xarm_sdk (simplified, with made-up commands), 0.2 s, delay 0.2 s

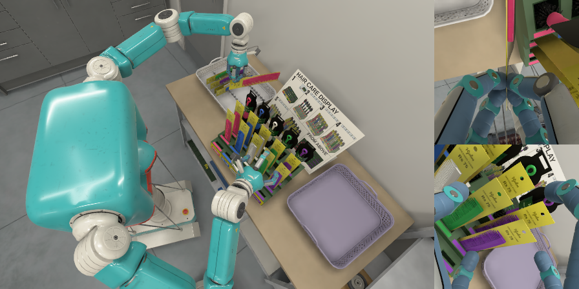R 499 -138 339, 70 56 -44, 65 -75 9, 87, tips 0 -50 123, 51 0 123, 0 50 123, -50 0 123. L 529 270 312, -5 -21 -98, 82 -56 8, 0, tips 0 6 122, 6 0 123, 0 -6 122, -6 0 122. Base. Camera 276 -353 981, 14 44 -89, 97 -23 4
right.set_servo_cartesian([499.0, -137.6, 338.6, 168.7, -63.2, 51.2])
right.set_gripper_position(589)
right.move_thumb(0.0, -50.5, 122.9)
right.move_index(50.6, 0.0, 123.1)
right.move_middle(0.0, 50.3, 123.1)
right.move_ring(-50.5, 0.0, 123.3)
left.set_servo_cartesian([528.5, 269.8, 312.1, 175.1, 11.6, 54.7])
left.set_gripper_position(0)
left.move_thumb(0.0, 6.1, 121.8)
left.move_index(5.9, 0.0, 122.8)
left.move_middle(0.0, -6.2, 121.7)
left.move_ring(-6.3, 0.0, 122.2)
base.move(0.0, 0.0, 0.0)

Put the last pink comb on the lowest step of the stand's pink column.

right.set_servo_cartesian([478.6, -116.2, 416.3, 148.6, -45.9, 90.6])
right.set_gripper_position(593)
right.move_thumb(0.0, -50.6, 122.9)
right.move_index(51.1, 0.0, 123.1)
right.move_middle(0.0, 51.3, 123.1)
right.move_ring(-51.0, 0.0, 123.3)
left.set_servo_cartesian([491.7, 207.3, 405.1, 167.1, 21.0, 43.6])
left.set_gripper_position(3)
left.move_thumb(0.0, -13.0, 107.9)
left.move_index(-24.3, 0.0, 97.9)
left.move_middle(0.0, 21.1, 100.2)
left.move_ring(21.6, 0.0, 99.3)
base.move(-0.1, 0.0, 0.0)
